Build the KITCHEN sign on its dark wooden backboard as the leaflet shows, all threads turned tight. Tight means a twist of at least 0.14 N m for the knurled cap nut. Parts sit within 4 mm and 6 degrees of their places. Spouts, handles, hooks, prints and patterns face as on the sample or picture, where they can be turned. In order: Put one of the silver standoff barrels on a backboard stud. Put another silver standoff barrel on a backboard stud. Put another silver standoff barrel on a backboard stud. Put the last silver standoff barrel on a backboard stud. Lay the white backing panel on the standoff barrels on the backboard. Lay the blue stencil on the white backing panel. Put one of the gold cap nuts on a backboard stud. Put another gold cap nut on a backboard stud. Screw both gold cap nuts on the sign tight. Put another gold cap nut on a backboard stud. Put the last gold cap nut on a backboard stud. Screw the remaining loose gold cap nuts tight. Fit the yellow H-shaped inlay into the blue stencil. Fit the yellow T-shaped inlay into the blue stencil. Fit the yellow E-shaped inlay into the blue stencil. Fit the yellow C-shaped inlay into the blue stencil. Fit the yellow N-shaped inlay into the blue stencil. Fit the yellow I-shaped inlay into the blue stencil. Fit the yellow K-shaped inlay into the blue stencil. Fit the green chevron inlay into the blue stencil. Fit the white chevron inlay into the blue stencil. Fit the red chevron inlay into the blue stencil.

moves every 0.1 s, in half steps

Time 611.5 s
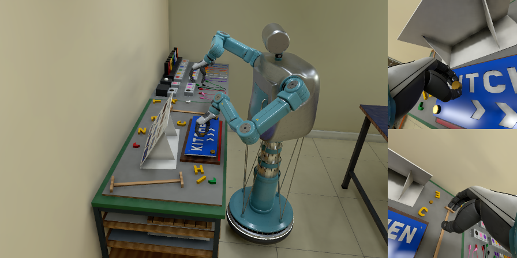C530 R512670686500600500406500534041t515519624i523574625m506575625e551623751 L518721614500600500589500546019t515473624i524438625m507438625e569686561

hold
hold
hold
hold
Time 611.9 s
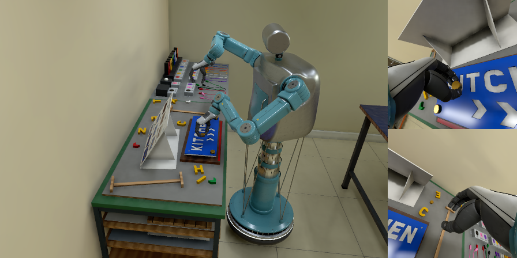C530 R512670687500600500406500534041t515519624i523574625m506575625e551623750 L518720614500600500589500546019t515473624i524438625m507438625e569686559

hold
hold
hold
R486520503500488500500t500499500i500502500m500501500 L484506481500490500500
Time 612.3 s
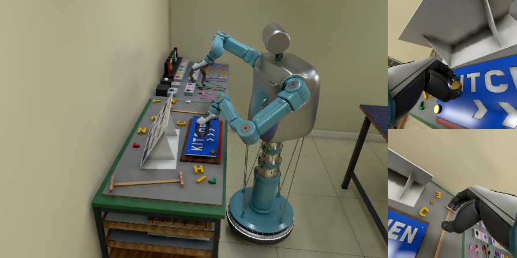C530 R512671686500600500406500533041t515519624i523574625m506575625e551624750 L518721614500600500588500547019t515473624i524438625m507438625e569686559

R470540505500478500500 L466512459500478500500
R458556506500470500500 L453516444500470500500
R455562508500466500500 L448516441500466500500
R455564508500462500500 L446518437500464500500
